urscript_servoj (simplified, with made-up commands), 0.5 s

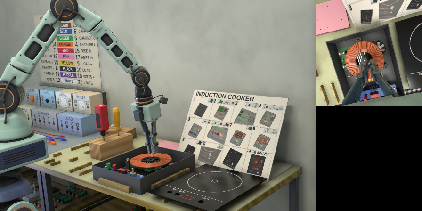R joints 42 33 5 110 3 31 -40, 434 -281 99, 13 0 -99, 0 -100 0, 7. Torso joints 378. Base. Camera -723 -1419 613, 71 67 -21, 67 -74 -7
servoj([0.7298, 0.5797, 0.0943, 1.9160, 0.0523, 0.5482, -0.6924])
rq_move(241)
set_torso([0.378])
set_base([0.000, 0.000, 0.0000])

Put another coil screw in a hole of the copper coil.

servoj([0.8783, 0.6287, 0.1003, 1.8846, 0.0513, 0.5407, -0.8386])
rq_move(255)
